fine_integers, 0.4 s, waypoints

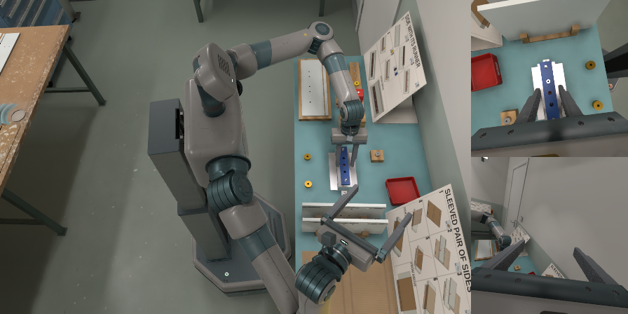R 446 -366 1416, 73 67 -12, 68 -71 18, 128. L 509 20 930, -4 -28 -96, -99 15 0, 47. Base. Camera 172 -716 2300, -6 52 -85, 99 -8 -12
44562,-36550,141632,-18892,-9324,-17995,12800,50917,1974,93049,18980,-22033,2739,4680,0,0,0

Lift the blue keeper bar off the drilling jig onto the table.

44591,-36531,141636,-18895,-9334,-18003,12800,51021,1980,91569,18972,-22051,2773,4680,6,2,-1
